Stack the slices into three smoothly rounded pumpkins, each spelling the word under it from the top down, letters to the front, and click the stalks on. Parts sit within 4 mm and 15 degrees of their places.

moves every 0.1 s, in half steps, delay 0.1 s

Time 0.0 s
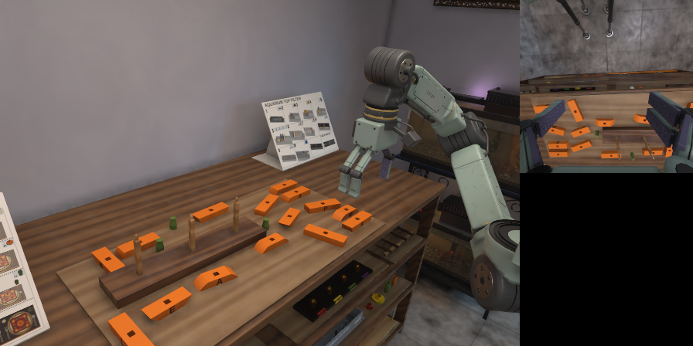C524 R558583436500600500427500432120e625566478

hold
B503502500
B513506501
B526512503
B538518505
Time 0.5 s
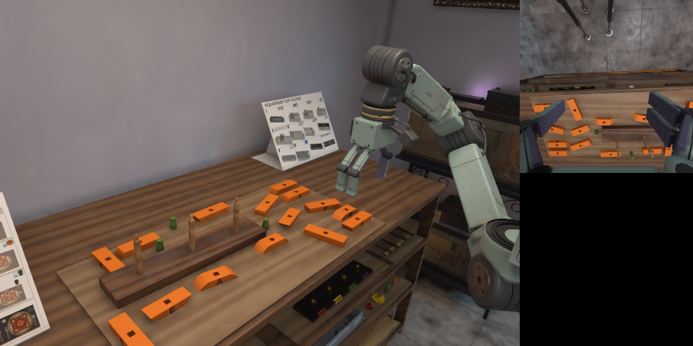C524 R556583437500600500427500432120e623566479

B547523506
B554527507
B558528507
B558528507
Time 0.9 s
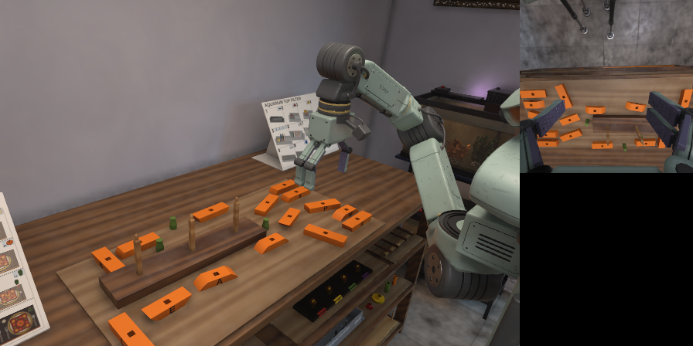C524 R533583443500600500428500431120e602566486

B557527506
B550524506
B541520505
B529514504
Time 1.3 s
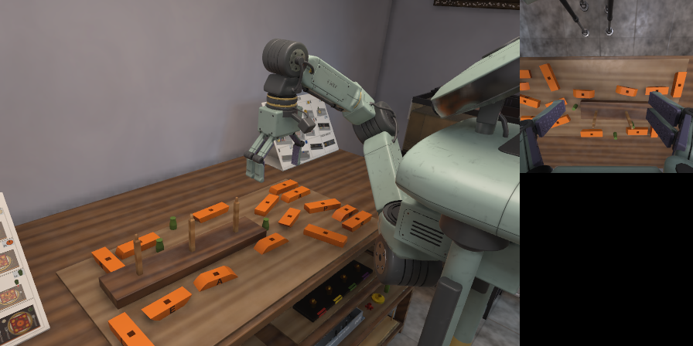C524 R511583449500600500429500430120e576566494

B517508502
hold
hold
hold
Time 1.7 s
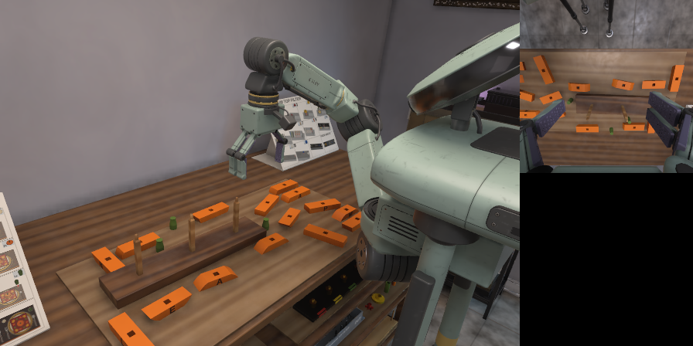C524 R502583451500600500430500429120e566566497

hold
hold
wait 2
E495505
E479521
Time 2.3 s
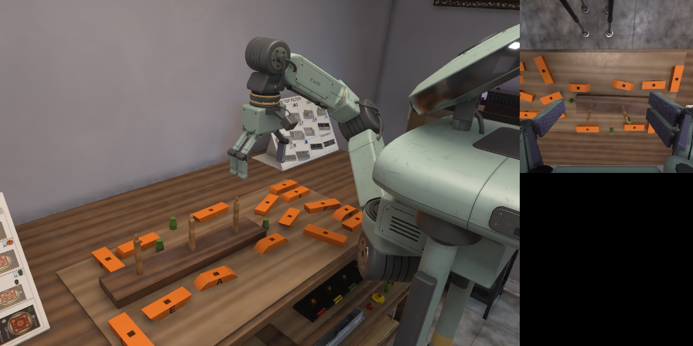C524 R502583451500600500430500429120e567566497

E462538
E456544
hold
hold
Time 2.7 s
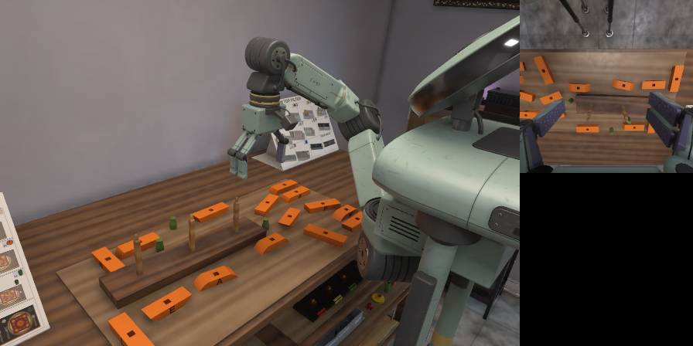C524 R502583451500600500430500429120e567566497

hold
hold
hold
hold
hold
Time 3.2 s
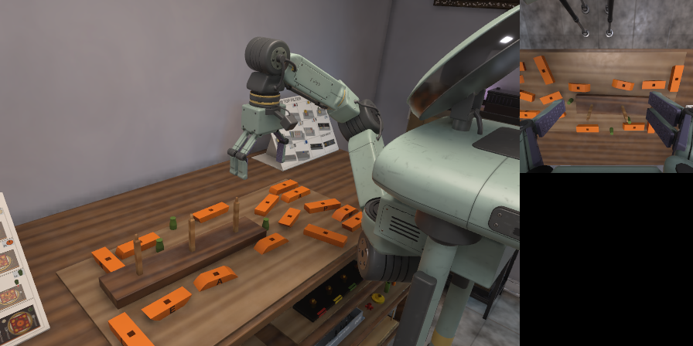C524 R502583451500600500430500429120e567566497

R473510512500524500500
R442522526500548500500
R412536541500574500500
R392542549500590500500e454490487
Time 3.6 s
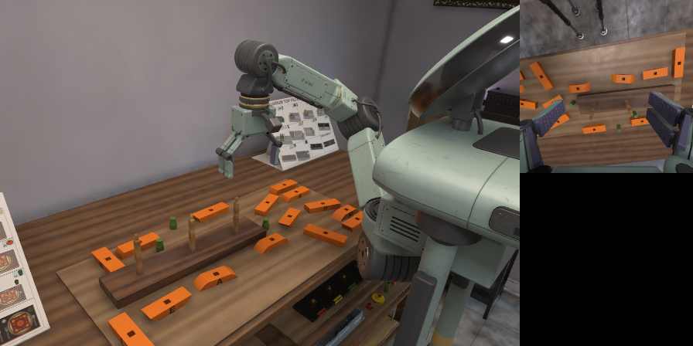C524 R495586454500600500416500446120e566564495

R382546556501600501500e426516499
R379550556501600501500e409540507
R378552555501602501500e408540500
R379552553501600501500
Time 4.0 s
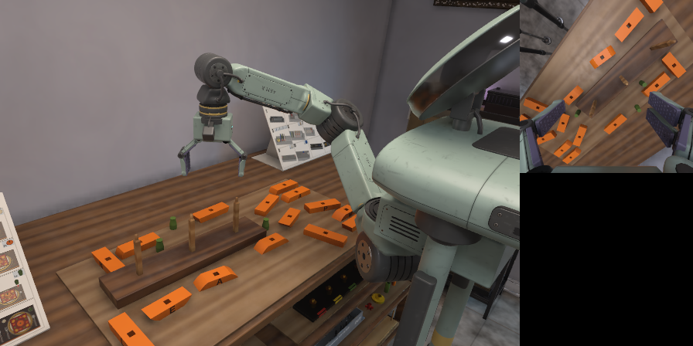C524 R471595466501600499401501512120e552566494

R382552553503600503500e421520479
R383554555503598503500e414536480
R382560553503598503500e410542473
R389562549503590503500
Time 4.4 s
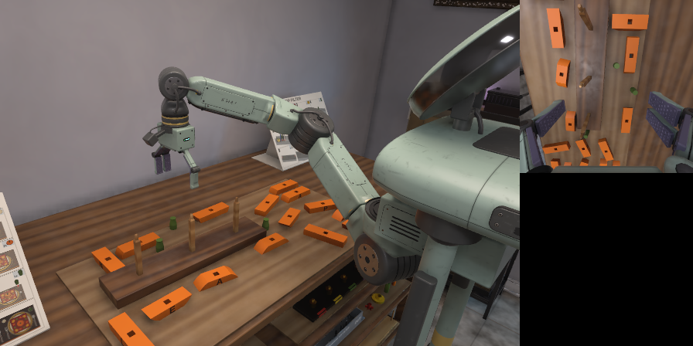C524 R447606477501600499432502573120e534572491

R410558540503574503500
R439548529501552504500
R470528515501528504500
R489510505
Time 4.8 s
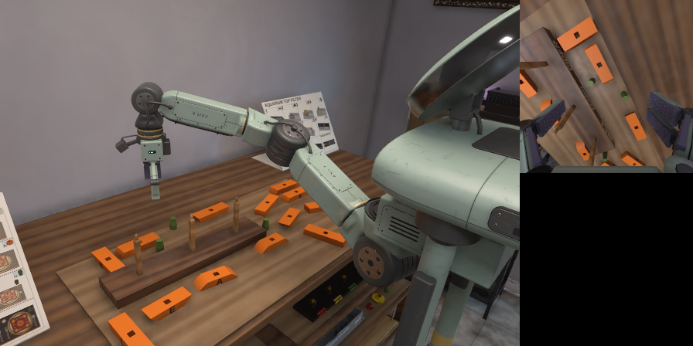C524 R431617484501600499472501596120e519579484

hold
hold
R489508486500472500460
R478518471500442500460
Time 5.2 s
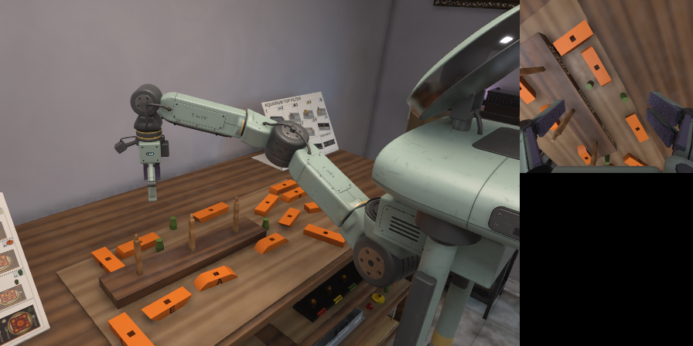C524 R431617484500600500474500597120e518579484

R465532453500412500460
R458538446500394500460
R454542441500382500460
R454542441500382500460
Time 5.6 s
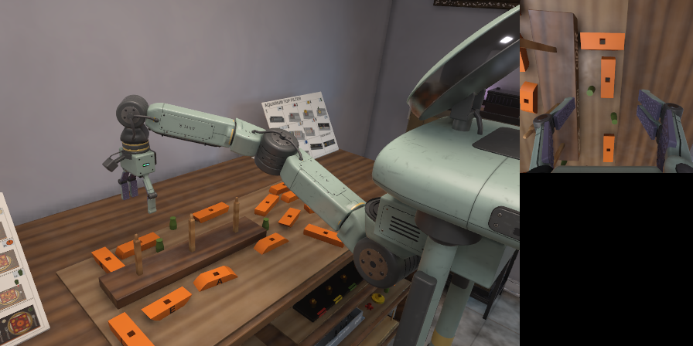C524 R423624475500600500420500560093e512584481

R456544440501380501460
R456546440501382501465
R457550441500384500500
R456554443500386500500
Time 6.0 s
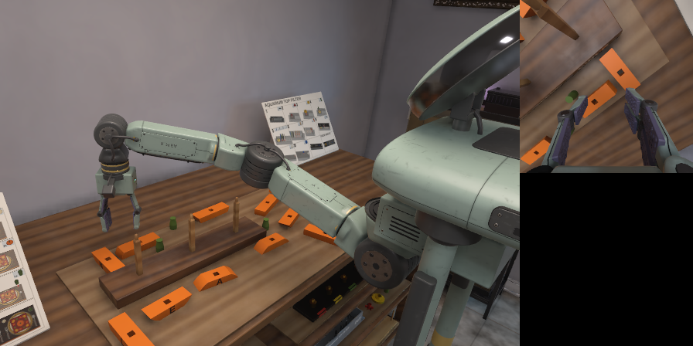C524 R415632464500600500400500491061e503590474

R464554454499406501500
R474548467499432501500
R488530484501464501500
R496512493501486501500
